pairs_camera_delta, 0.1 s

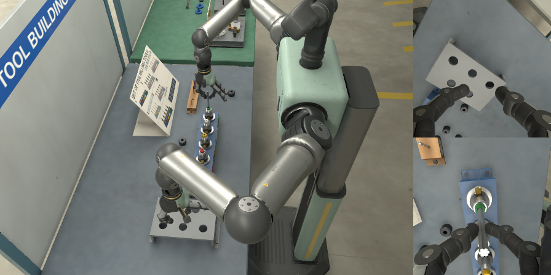R 6 -198 1668, 10 66 74, 99 2 -15, 6, tips 0 -13 145, 23 86 142, 0 11 147, -23 83 143. L -95 259 1148, 4 65 76, -90 36 -26, 32, tips 0 26 145, 23 -103 129, 0 -24 146, -23 -102 129. Base. Camera 1346, -5 -66 -75

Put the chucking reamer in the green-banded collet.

R: position x=+0 y=+2 z=+1 grip=-6 thumb thumb_x=+0 thumb_y=+5 thumb_z=-3 index index_x=+0 index_y=+4 index_z=-3 middle middle_x=+0 middle_y=-8 middle_z=-4 ring ring_x=+0 ring_y=+0 ring_z=+0 | L: position x=+0 y=+0 z=+0 rotation rx=+0.1 ry=+0.0 rz=+0.0 grip=+1 thumb thumb_x=+0 thumb_y=+0 thumb_z=+0 index index_x=+0 index_y=+0 index_z=+0 middle middle_x=+0 middle_y=+0 middle_z=+0 | base forward=+0 left=+0 turn_left=+0.0
